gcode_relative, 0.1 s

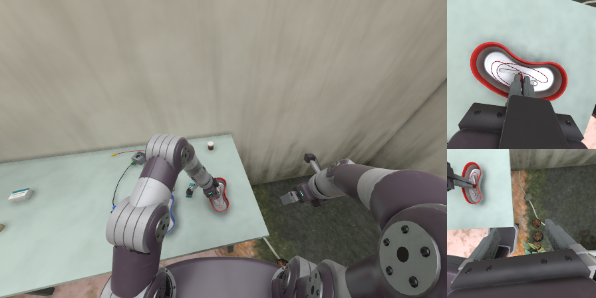R 315 -259 1076, 33 9 -94, 31 -95 2, 94. L 461 36 844, 9 -33 -94, -97 -24 -1, 8. Base. Camera 25 -1 1577, 73 0 -69, 0 -100 0

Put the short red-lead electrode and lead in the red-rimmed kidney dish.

T2 G91 G1 X0.0 Y0.0 Z0.0 A0.0 B0.0 C0.0 S0.0
